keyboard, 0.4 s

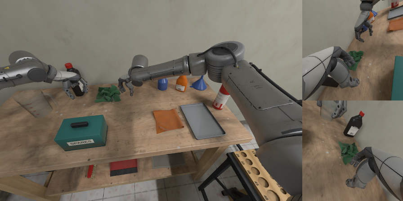R -148 469 591, 0 100 0, -80 0 60, 50, tips 13 18 134, 26 84 136, 7 84 135, -11 43 71. L -376 402 497, 1 100 0, -53 0 -85, 50, tips 13 -18 134, 25 -84 135, 7 -84 136, -11 -44 72. Base. Head -8 42. Camera 735, 0 67 74, 100 0 0

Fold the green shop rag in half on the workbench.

R> a31 f15 w19 i2 q4 l1
